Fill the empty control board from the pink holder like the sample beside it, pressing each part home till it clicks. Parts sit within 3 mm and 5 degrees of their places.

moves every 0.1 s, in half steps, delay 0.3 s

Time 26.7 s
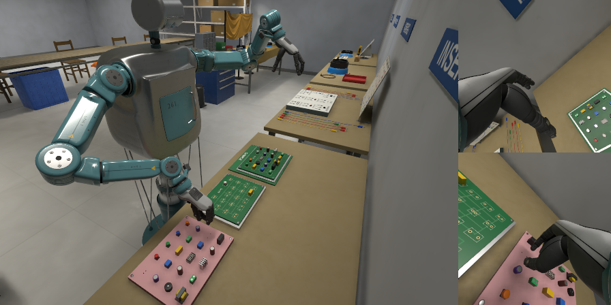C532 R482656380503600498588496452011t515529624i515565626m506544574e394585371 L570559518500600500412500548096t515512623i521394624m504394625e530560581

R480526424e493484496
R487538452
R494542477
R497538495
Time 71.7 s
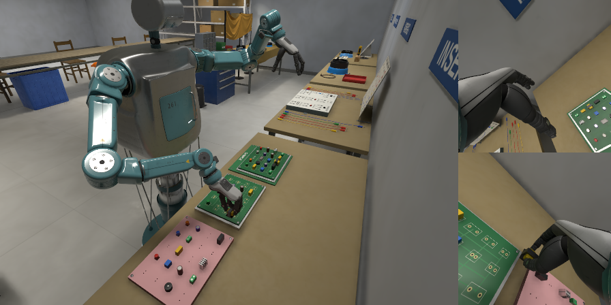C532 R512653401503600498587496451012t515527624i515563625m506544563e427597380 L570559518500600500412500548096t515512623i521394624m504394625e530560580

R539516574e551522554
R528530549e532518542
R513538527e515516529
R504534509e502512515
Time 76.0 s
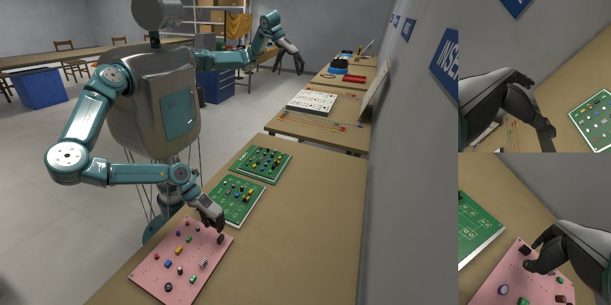C532 R490656376503600499587496451018t515524624i515570626m506543574e401583370 L570559518500600500412500548096t515512623i521394624m504394625e530560581

R438500410
R438502410
R440506412
R445514422
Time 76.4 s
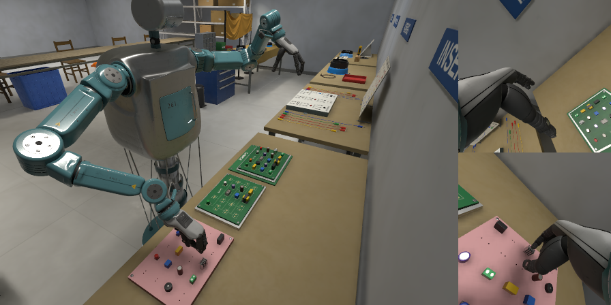C532 R477656357503600499587496452018t515524624i515570626m506543574e390574368 L570559518500600500412500548096t515512623i521394624m504394625e530560581

R454526435
R472538459
R487544480
R497538495
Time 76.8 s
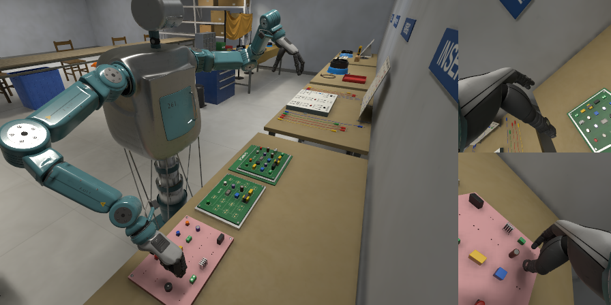C532 R465660339503600499587496451018t515524624i515570626m506543574e386570368 L570559518500600500412500548096t515512623i521394624m504394625e530560581

R500526500
R502514501
hold
R500500500
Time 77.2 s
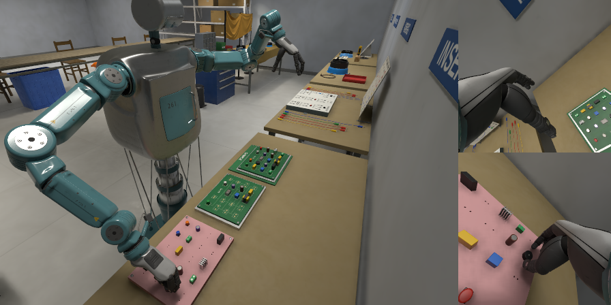C532 R464667338503600499587496451018t515524624i515570626m506543574e388574369 L570559518500600500412500548096t515512623i521394624m504394625e530560581

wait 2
R500502500t500504501i500494500
R500502500498502501500
R500502500t500504500i500494500
R500502500500500500500t500506500i500494500
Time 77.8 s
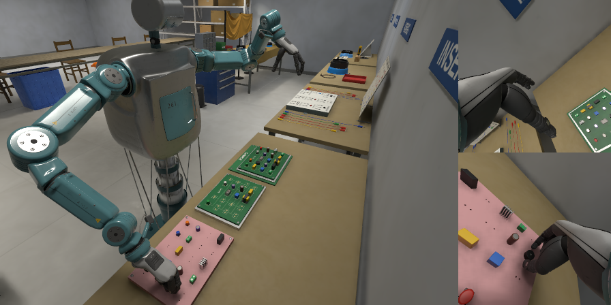C532 R464667338503600499587496451017t515524624i515570626m506543574e388575369 L570559518500600500412500548096t515512623i521394624m504394625e530560581

Rt500506500i500494500
Ri500493500
Rt501503499i501496499
Rt501507497i502492497m500500498
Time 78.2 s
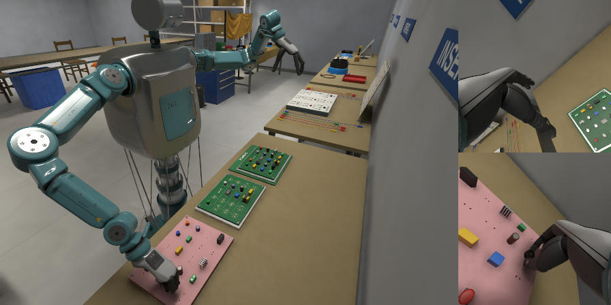C532 R464667338503600498587496451009t515528625i515563626m506543574e388575369 L570559518500600500412500548096t515512623i521394624m504394625e530560581

Rt501511496i502490496m500500497
R500500500
R500488500i501490497m500500497
R501474502m500500497
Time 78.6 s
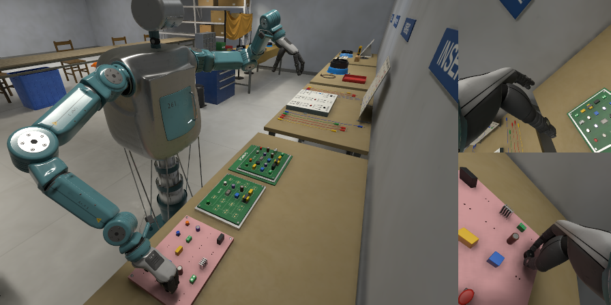C532 R464668338503600498587497451008t515529624i516561626m506543572e388575369 L570559518500600500412500548096t515512623i521394624m504394625e530560581

R506454514m500500497
R512442530t500507499i501492498m500500497
R525452559t500505500i501495499m500500497
R536470585t500506499i501494499m500501498
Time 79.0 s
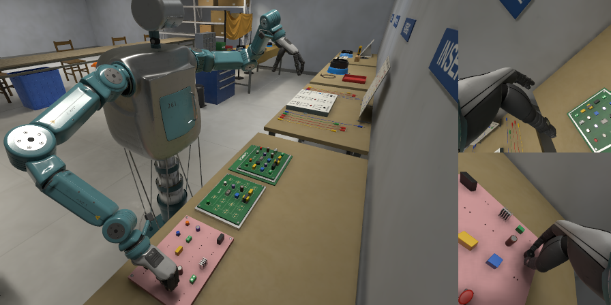C532 R465663339503600498587496451008t515530624i516561626m506544569e386572368 L570559518500600500412500548096t515512623i521394624m504394625e530560581

R542486599i501495499e511510499
R544494602i501493498
R543498604t501507498i501492497
R541502603t501508498i501491497
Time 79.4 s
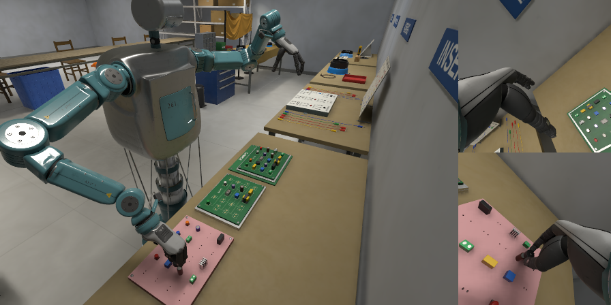C532 R472655357503600498587496451009t515529625i516562626m506544566e385571368 L570559518500600500412500548096t515512623i521394624m504394625e530560581

R541502603t501510497m500500498
R544500602t501511497i501491497
R544500602t501510498i501491498m500500498e554552513
R544500602t501508498i501492498e562552518
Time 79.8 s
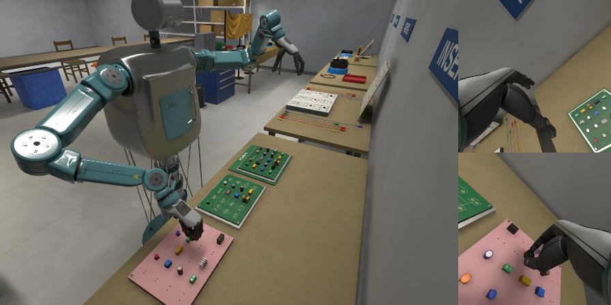C532 R481655379503600498587496451009t515529624i516561626m507545565e392579369 L570559518500600500412500548096t515512623i521394624m504394625e530560581

R543500604t501507498i501493498e566556525
R543500604m500500501e568558532
R543500604t501506499i501495499e570558539
R542502599500498500500m500500502e573554544
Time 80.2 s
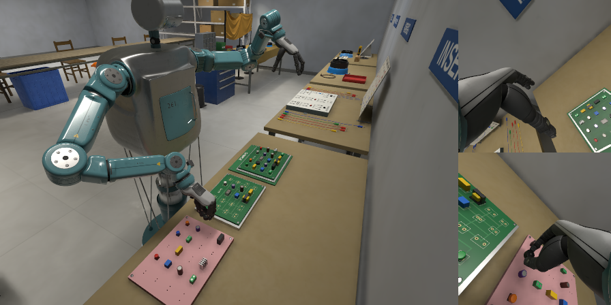C532 R489655397503600498587496451009t515529624i515561626m507545564e405591373 L570559518500600500412500548096t515512623i521394624m504394625e530559581

R539508590m500499502e565548548
R532516578t500505499i501494498m500499502e555540547
R520530554e533532538
R510540530501500498500e515524527
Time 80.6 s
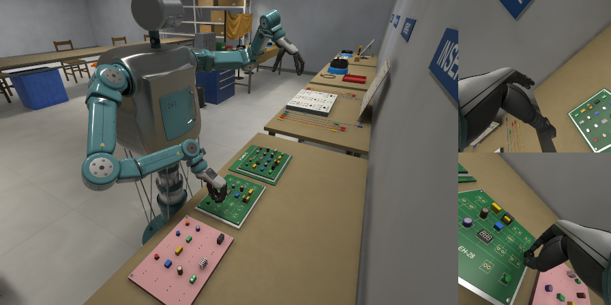C532 R498656418503600498587496452009t515530625i516562626m507544566e419602382 L570559518500600500412500548096t515512623i521394624m504394625e530560581

R505536512
R501526502
R500512500500500500500
hold
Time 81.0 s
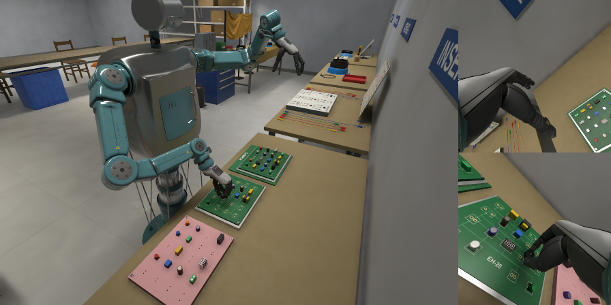C532 R501663426503600498587496452008t515529625i516562626m507543567e424607388 L570559518500600500412500548096t515512623i521394624m504394625e530560581

hold
hold
R499502498
R499502496
hold
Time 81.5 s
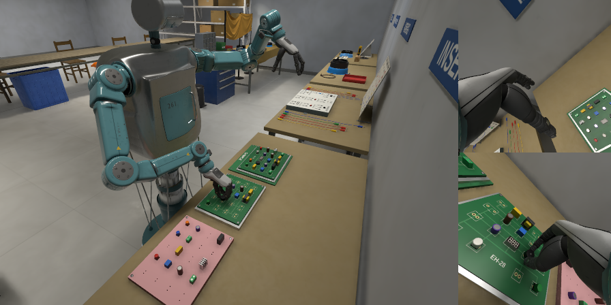C532 R501664426503600498587496452008t515529625i516562626m507543567e424608389 L570559518500600500412500548096t515512623i521394624m504394625e530560581

R500502500
R500506500
R500508500
R500506500
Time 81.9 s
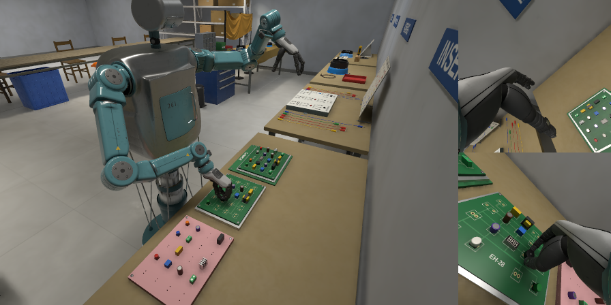C532 R501664425503600498587496452008t515529625i516562626m507543567e423608388 L570559518500600500412500548096t515512623i521394624m504394625e530560581

R500508500t501507498i501494498
Rt501508498i501493498
Rt501506499i500495499
Rt501507499i500494499
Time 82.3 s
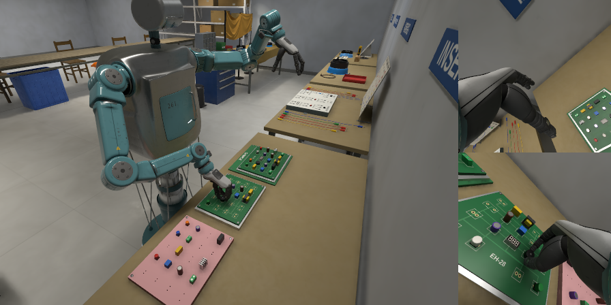C532 R501666425503600498587496451008t515529625i516561625m507543567e423608389 L570559518500600500412500548096t515512623i521394624m504394625e530560581

Rt501508498i501493498
Rt501509498i501492498m500501499
Rt500505499i500496499m500500499
R498500501t500499500i500501500m500499500
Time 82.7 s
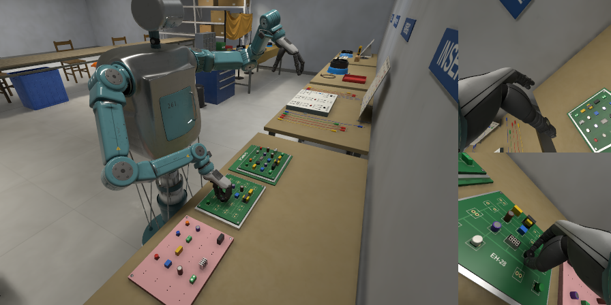C532 R501666425503600498587496452009t515529625i515561626m507544566e423608389 L570559518500600500412500548096t515512623i521394624m504394625e530560581

Ri500501500m500499501
Rt500498500i500502500m500500501
Rt500498500i500502500
Rt500497500i499503500
Rt500497500i500505500m500500502
Rt500499500m500500505
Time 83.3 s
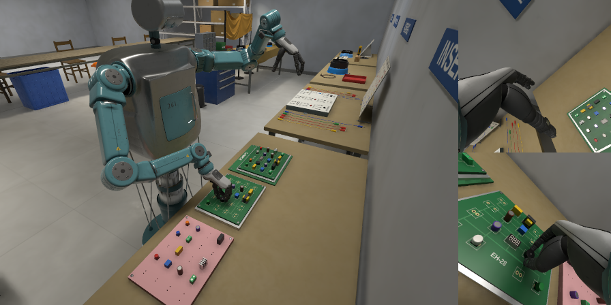C532 R500666425503600498587496451012t515527625i515564626m507543567e423608389 L570559518500600500412500548096t515512623i521394624m504394625e530560581

R500492500
R500480500m499500504
R493466488
R480454467m500500502
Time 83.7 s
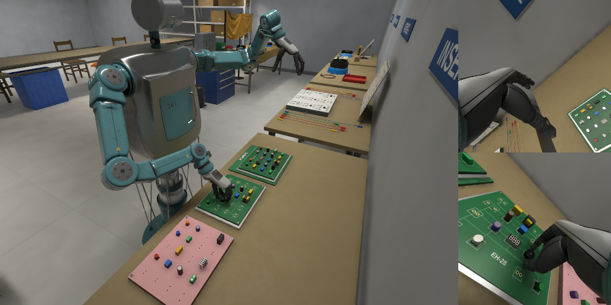C532 R500665425503600498587496452016t515525625i515569626m507543572e423608389 L570559518500600500412500548096t515512623i521394624m504394625e530560581

R465460440e458458451
R451478415e435446444
R443492401e420440446
R442498398e416436453
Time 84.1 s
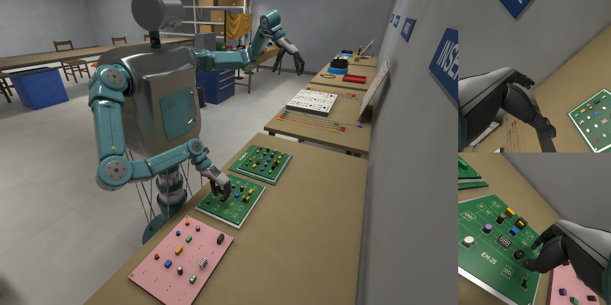C532 R497657419504600498587496452016t515525625i515569626m506543573e418603383 L570559518500600500412500548096t515512623i521394624m504394625e530560581

R444506405
R450516413
R461528433
R476542460
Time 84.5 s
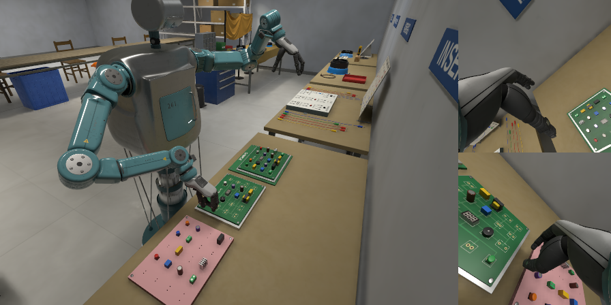C532 R483657396504600498587496452016t515525625i515569626m507543574e402590373 L570559518500600500412500548096t515512623i521394624m504394625e530560581

R490544483500502500500
R497536495
R500520500
hold
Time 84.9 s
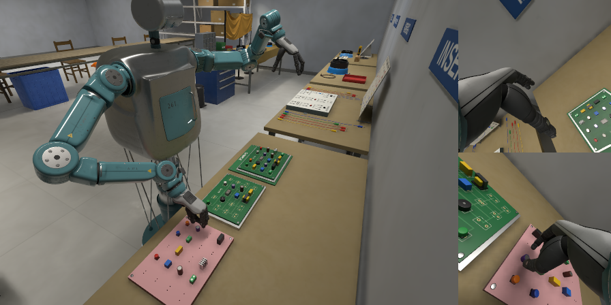C532 R479664389503600498587496451016t515525625i515569626m507543574e395588372 L570559518500600500412500548096t515512623i521394624m504394625e530560581

hold
R500500500
hold
Rt500504500i500495500
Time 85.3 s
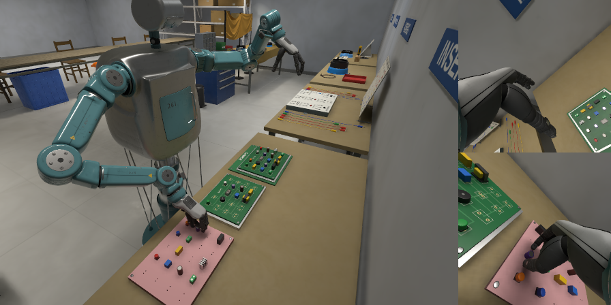C532 R479667389504600498587496451016t515525625i515569626m507543574e396589373 L570559518500600500412500548096t515512623i521394624m504394625e530560581

R500502500t500506500i500493500
R500502500501500502500t500506500i500493500
R500502500t500505500i500493500
Rt500505500i501493500
Rt500505500i501493500
Rt500504498i501495498
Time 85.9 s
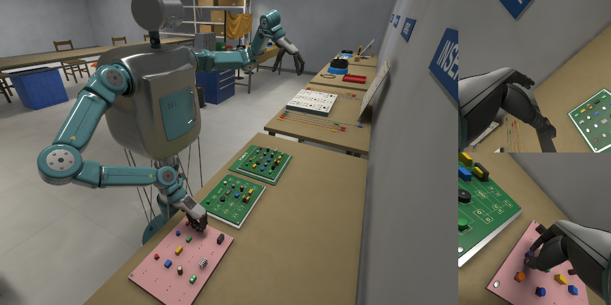C532 R479667389502600499587497451006t515531625i515561626m507543574e396589373 L570559518500600500412500548096t515512623i521394624m504394625e530560581

Rt501509497i501491496m500500498
Rt501514495i502486494m500500497
Rm500500497
R500498500m500500497
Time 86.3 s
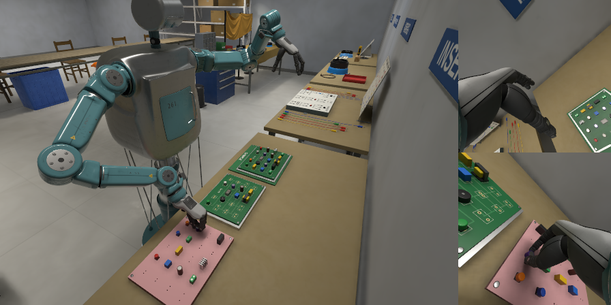C532 R479667389502600499587497451003t515532624i516558626m507543573e396589373 L570559518500600500412500548096t515512623i521394624m504394625e530560581

R500488500m500500497
R501476502t501512496i502488496m500500497
R508458509t501508498i501492498m500500497
R518446518t501506498i501494498m500500497
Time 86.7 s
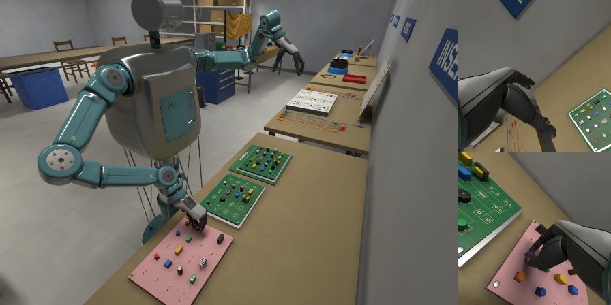C532 R479666389502600498587497451003t515533624i516558626m507544569e396589373 L570559518500600500412500548096t515512623i521394624m504394625e530560581

R541452539i501493498m500500497e538506498
R560466561m500501498
R572482575500502500500
R574494577
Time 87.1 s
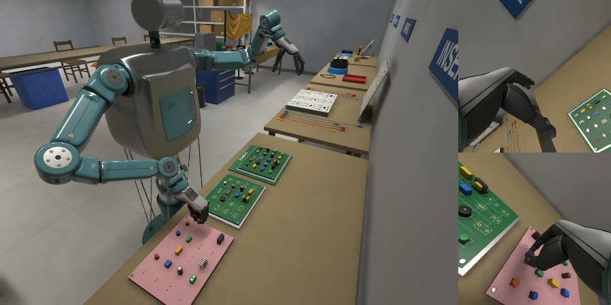C532 R483657393503600499587497451004t515532624i516559626m507544566e399588372 L570559518500600500412500548096t515512623i521394624m504394625e530560581

R574500575499502498500
R571502572e585540545
R562508566e577532545
R553518555500502500500e563526543
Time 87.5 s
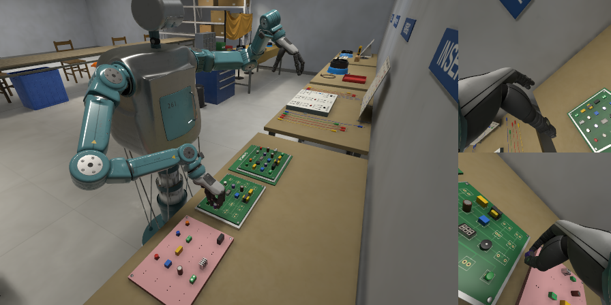C532 R498655408503600498586497450004t515532624i516559626m507545565e416598379 L570559518500600500412500548096t515512623i521394624m504394625e530560581

R534532535
R518538518
R505534505
R502522501
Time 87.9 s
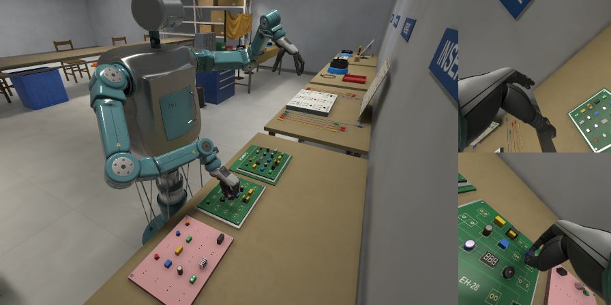C532 R509658420503600498586496449004t515532624i516559626m507545565e429604387 L570559518500600500412500548096t515512623i521394624m504394625e530559581

R498512499
hold
hold
hold
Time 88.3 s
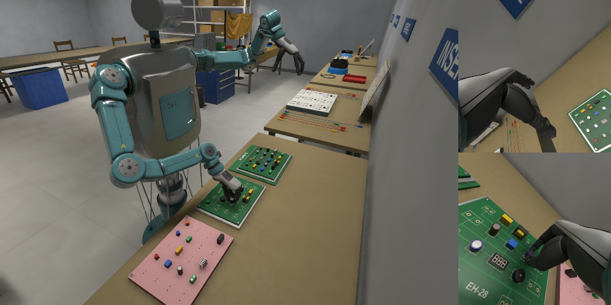C532 R510664420503600498586496449004t515532624i516559626m507545565e429606389 L570559518500600500412500548096t515512623i521394624m504394625e530559581

R500500500498500499500
R499502498
R498504499498500501500
hold
R500504500
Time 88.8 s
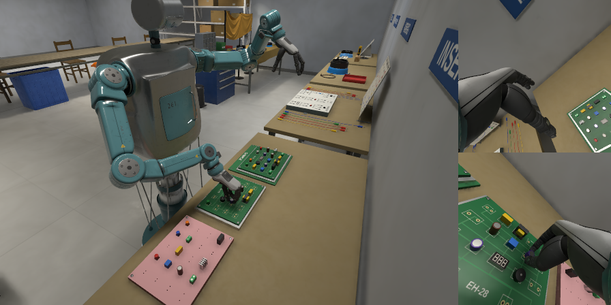C532 R510664420503600497586496449004t515532624i516559626m507545565e429606389 L570559518500600500412500548096t515512623i521394624m504394625e530559581

R500508500
R498514499
R498518499
R496518501
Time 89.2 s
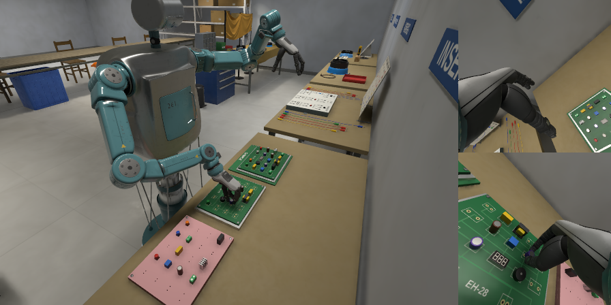C532 R510665420503600496586496449004t515532624i516559626m507545565e429607390 L570559518500600500412500548096t515512623i521394624m504394625e530559581

R494520500500500500500t501508498i501492497
R496510499t502509498i502491497m500500499
R501502498t501510498i502489497
R502500499t501511497i502487496m500500498
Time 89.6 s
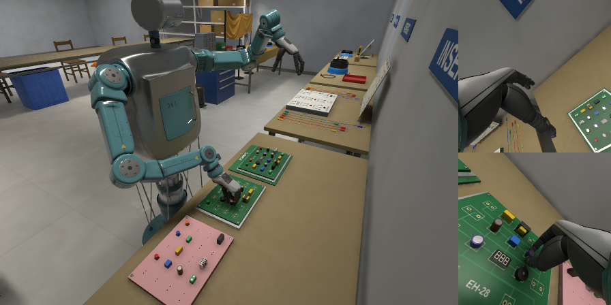C532 R510666420504600497586495449004t515533624i516559626m507545565e429607390 L570559518500600500412500548096t515512623i521394624m504394625e530559581

Rt501513496i502486495
Rt501514496
hold
Rt501510498i502491497
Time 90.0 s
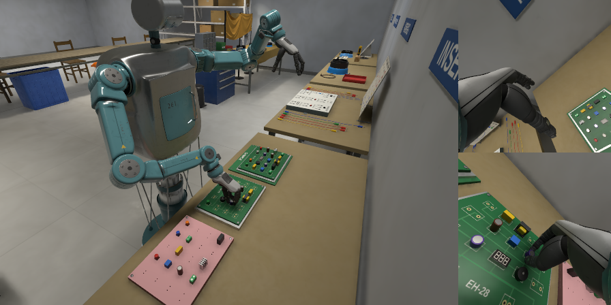C532 R510666420503600497586496449004t515533624i516558626m507545564e429607390 L570559518500600500412500548096t515512623i521394624m504394625e530560581

R499500502t501505499i501495499
R498500501t500500499i499500500
Rt500499500i499500500
Rt500498500i500501500
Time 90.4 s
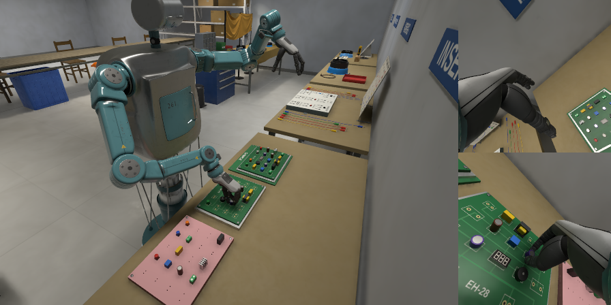C532 R510666420503600497586495449004t515533624i516558626m507545563e429607390 L570559518500600500412500548096t515512623i521394624m504394625e530559581

Rt500498500i500501499
Rt500497500i500502499
R500500500t500497500i499504499
Rt500499500
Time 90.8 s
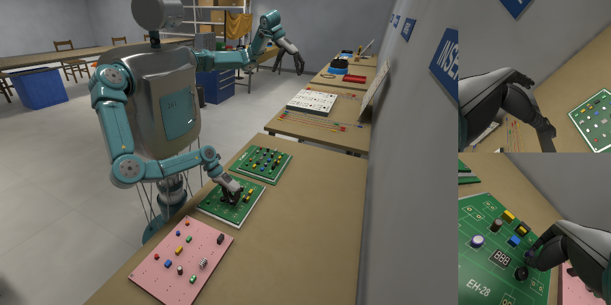C532 R509666420503600497586495449007t515531624i516560626m507545563e429607390 L570559518500600500412500548096t515512623i521394624m504394625e530559581

R500494500i500502500
R500484500
R498470491i500501500m500501503
R496456478m500499504e496476472
